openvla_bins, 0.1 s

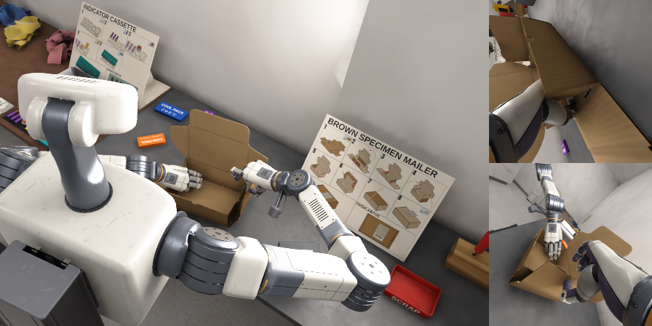R -4 69 1297, -37 32 87, -76 -64 -9, 27, tips 16 18 106, 16 76 107, 6 43 75, -10 41 66, -21 39 60. L -217 61 1453, 4 -3 100, -93 -36 3, 24, tips 15 -41 123, 22 -55 120, 4 -105 125, -13 -106 121, -28 -104 102. Base. Camera 1134, 6 -68 -73

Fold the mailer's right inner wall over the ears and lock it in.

127 128 128 128 128 128 74 129 127 128 128 128 128 128 128 128 128 128 128 128 128 128 128 128 128 128 128 128 26 128 128 128 128 128 128 128 128 128 128 128 128 128 128 128 128 128 128
